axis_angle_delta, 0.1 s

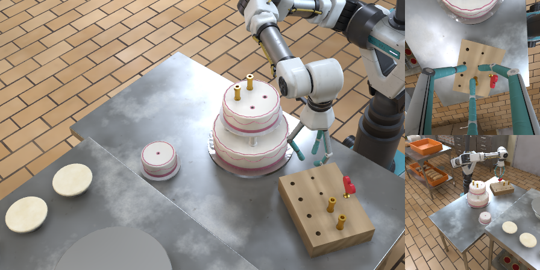R 535 116 216, 0 0 -100, -80 60 0, 32, tips 0 -22 199, 19 11 199, -19 11 199. Base. Camera 1246 674 1292, -37 -56 -74, -80 60 -6

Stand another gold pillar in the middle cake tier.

position: -0.1 5.4 -3.4; rotation: 0.84 -0.55 -0.04 0.3; gripper: 3.2; thumb: 0.0 0.0 0.0; index: -0.1 -0.1 0.0; middle: 0.0 0.0 0.0
base: 0.0 0.0 0.0
